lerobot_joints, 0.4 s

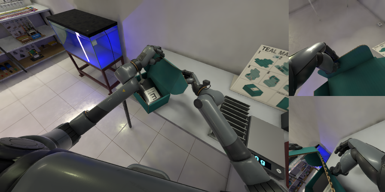R joints 13 30 -27 105 44 -22 72, 636 -57 933, 22 95 -23, 97 -23 -1, 49, tips 17 12 123, 26 78 125, 6 78 125, -15 78 121. L joints 17 30 -28 107 3 -4 38, 646 51 1044, 69 -58 -43, -39 20 -90, 0, tips 16 -40 122, 24 -52 124, 6 -54 126, -13 -56 124. Torso joints 631. Base. Camera 123 17 1379, 59 14 -79, 23 -97 0
{"right_j1.pos": 13.4, "right_j2.pos": 30.4, "right_j3.pos": -26.8, "right_j4.pos": 105.1, "right_j5.pos": 44.2, "right_j6.pos": -22.1, "right_j7.pos": 71.8, "right_grip.pos": 52, "right_thumb_x.pos": 17.1, "right_thumb_y.pos": 12.2, "right_thumb_z.pos": 122.7, "right_index_x.pos": 26.4, "right_index_y.pos": 77.9, "right_index_z.pos": 124.9, "right_middle_x.pos": 5.6, "right_middle_y.pos": 78.3, "right_middle_z.pos": 124.9, "right_ring_x.pos": -15.3, "right_ring_y.pos": 77.9, "right_ring_z.pos": 121.3, "left_j1.pos": 17.1, "left_j2.pos": 30.3, "left_j3.pos": -28.2, "left_j4.pos": 107.0, "left_j5.pos": 3.2, "left_j6.pos": -4.1, "left_j7.pos": 37.6, "left_grip.pos": 0, "left_thumb_x.pos": 16.4, "left_thumb_y.pos": -39.7, "left_thumb_z.pos": 121.9, "left_index_x.pos": 23.9, "left_index_y.pos": -51.6, "left_index_z.pos": 124.0, "left_middle_x.pos": 5.6, "left_middle_y.pos": -53.8, "left_middle_z.pos": 125.8, "left_ring_x.pos": -13.4, "left_ring_y.pos": -56.4, "left_ring_z.pos": 123.5, "t1.pos": 631.3, "forward.pos": 0.0, "left.pos": 0.0, "turn_left.pos": 0.0}

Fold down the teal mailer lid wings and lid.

{"right_j1.pos": 12.1, "right_j2.pos": 36.3, "right_j3.pos": -25.3, "right_j4.pos": 108.3, "right_j5.pos": 47.4, "right_j6.pos": -24.1, "right_j7.pos": 71.6, "right_grip.pos": 74, "right_thumb_x.pos": 18.1, "right_thumb_y.pos": -3.8, "right_thumb_z.pos": 121.7, "right_index_x.pos": 27.4, "right_index_y.pos": 83.9, "right_index_z.pos": 124.9, "right_middle_x.pos": 5.6, "right_middle_y.pos": 84.3, "right_middle_z.pos": 124.8, "right_ring_x.pos": -16.3, "right_ring_y.pos": 83.9, "right_ring_z.pos": 121.3, "left_j1.pos": 16.6, "left_j2.pos": 28.4, "left_j3.pos": -27.5, "left_j4.pos": 106.7, "left_j5.pos": 2.1, "left_j6.pos": -4.9, "left_j7.pos": 36.9, "left_grip.pos": 1, "left_thumb_x.pos": 24.6, "left_thumb_y.pos": -73.7, "left_thumb_z.pos": 102.9, "left_index_x.pos": 22.9, "left_index_y.pos": -37.5, "left_index_z.pos": 117.0, "left_middle_x.pos": 5.6, "left_middle_y.pos": -39.3, "left_middle_z.pos": 117.0, "left_ring_x.pos": -12.4, "left_ring_y.pos": -39.4, "left_ring_z.pos": 114.5, "t1.pos": 631.3, "forward.pos": 0.0, "left.pos": 0.0, "turn_left.pos": 0.0}
